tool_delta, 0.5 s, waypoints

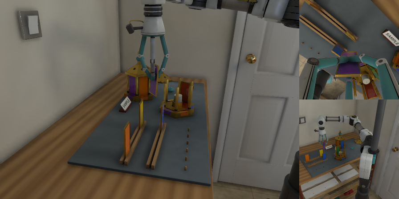R 17 226 755, 3 100 3, 4 -4 100, 3, tips 0 -8 199, 5 1 198, -9 5 199. Base. Camera 441, 1 38 92, 100 -2 0

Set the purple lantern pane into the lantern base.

R443595535498496459497t500505498i493499498m509494497 B500500500
